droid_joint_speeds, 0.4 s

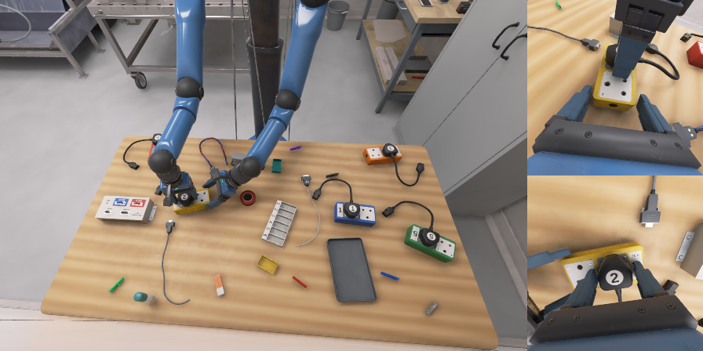R joints -6 41 54 0 -94 161, 670 -147 904, 3 1 -100, 42 -91 0, 66. L joints -15 23 65 47 -57 115, 637 -71 883, 35 -73 -59, -90 -43 0, 82. Torso joints 716. Base. Camera 998 250 1701, -51 -13 -85, -21 98 -3

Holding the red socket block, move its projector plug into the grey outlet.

[0.01, -0.06, 0.31, 0.00, -0.24, 0.00, 0.30, 0.06, -0.12, 0.41, -0.09, -0.24, 0.19, 0.13, 0.000, 0.000, 0.000, 0.000]
